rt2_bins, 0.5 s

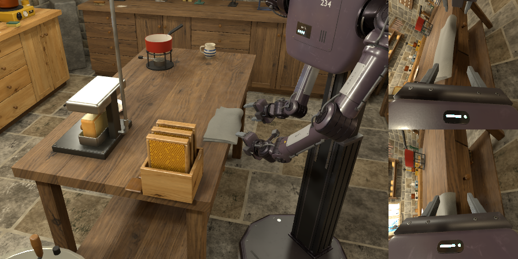R -1 -412 836, 10 -88 -46, -39 39 -84, 68. L 182 -227 835, -15 -92 -36, -39 39 -83, 70. Camera 1003 752 1681, -43 -73 -53, -86 51 0

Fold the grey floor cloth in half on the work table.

0 168 155 123 143 109 164 83 125 126 129 136 117 151 92
